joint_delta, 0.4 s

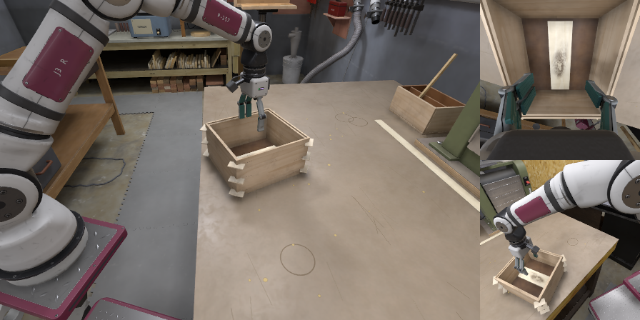R joints 30 40 -8 76 5 64 10, 740 -355 1051, 0 0 -100, -75 -66 0, 89. Torso joints 430. Camera 49 -494 1430, 77 20 -61, 25 -97 0

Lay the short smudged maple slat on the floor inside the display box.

R499484498467498551503500
